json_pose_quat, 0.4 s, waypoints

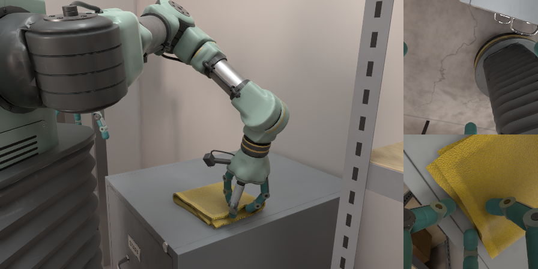R 390 -377 38, 18 20 -96, 96 -23 13, 39, tips 0 -28 147, 24 14 147, -24 14 146. L 475 76 160, 0 0 -100, 0 -100 0, 142, tips 0 82 147, 71 -41 147, -71 -41 147. Camera -316 -441 394, 94 20 -26, 21 -98 1
{"right": {"position": [0.390, -0.377, 0.038], "rotation": [0.023, -0.772, -0.620, -0.136], "gripper": 0.039, "thumb": [0.000, -0.028, 0.147], "index": [0.024, 0.014, 0.147], "middle": [-0.024, 0.014, 0.146]}, "left": {"position": [0.475, 0.076, 0.160], "rotation": [0.000, -1.000, 0.000, 0.001], "gripper": 0.142, "thumb": [0.000, 0.082, 0.147], "index": [0.071, -0.041, 0.147], "middle": [-0.071, -0.041, 0.147]}}

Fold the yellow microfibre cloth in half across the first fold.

{"right": {"position": [0.381, -0.389, 0.036], "rotation": [0.014, -0.776, -0.623, -0.096], "gripper": 0.040, "middle": [-0.024, 0.014, 0.147]}, "left": {"rotation": [0.000, -1.000, 0.000, 0.000]}}
